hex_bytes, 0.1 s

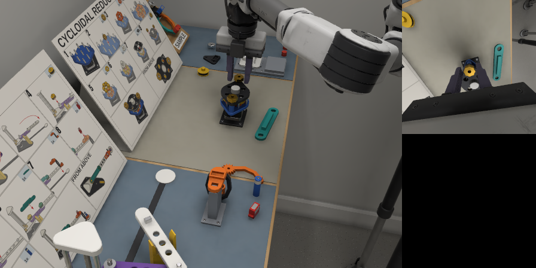R 104 602 972, 1 100 0, 96 -1 -29, 32. Camera 697, 1 63 78, 100 -2 0

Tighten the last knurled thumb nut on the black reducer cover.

8018067FF7FB7FB546B61
